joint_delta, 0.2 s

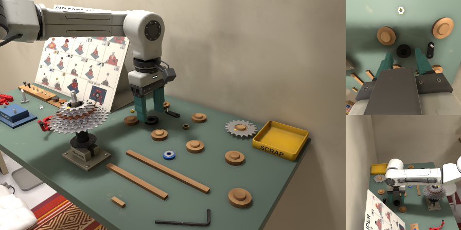R joints -71 58 91 75 -59 -81 -103, 785 214 35, 0 0 -100, 99 10 0, 57. Torso joints 544. Base. Camera 363 -317 395, 60 63 -48, 71 -70 -2

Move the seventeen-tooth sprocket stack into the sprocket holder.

R473535504571472462504528 B500500500
